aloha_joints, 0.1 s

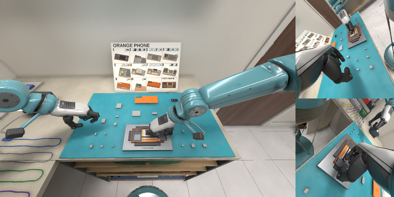R joints 119 31 -127 125 86 -28 -1, 366 -55 30, 5 -10 -99, -1 99 -10, 16, tips 17 24 106, 17 68 107, 6 43 74. L joints 124 82 -120 132 101 -48 -21, 382 246 95, 0 0 -100, -43 90 0, 14, tips 17 -27 106, 18 -67 108, 6 -43 74. Torso joints 261. Base. Head 0 46. Camera 168 0 466, 70 0 -72, 0 -100 0
[2.161, 1.430, -2.095, 2.295, 1.764, -0.840, -0.369, 0.14, 0.017, -0.027, 0.106, 0.018, -0.067, 0.108, 0.006, -0.043, 0.074, 2.070, 0.538, -2.219, 2.181, 1.502, -0.483, -0.013, 0.17, 0.017, 0.024, 0.106, 0.017, 0.068, 0.107, 0.006, 0.043, 0.074, 0.261, 0.000, 0.000, 0.000, 0.000, 0.800]

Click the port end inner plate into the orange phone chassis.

[2.161, 1.430, -2.095, 2.295, 1.764, -0.840, -0.369, 0.14, 0.017, -0.027, 0.106, 0.018, -0.067, 0.108, 0.006, -0.043, 0.075, 2.069, 0.537, -2.219, 2.181, 1.503, -0.484, -0.014, 0.16, 0.017, 0.025, 0.106, 0.017, 0.068, 0.108, 0.006, 0.043, 0.074, 0.261, 0.000, 0.000, 0.000, 0.000, 0.800]
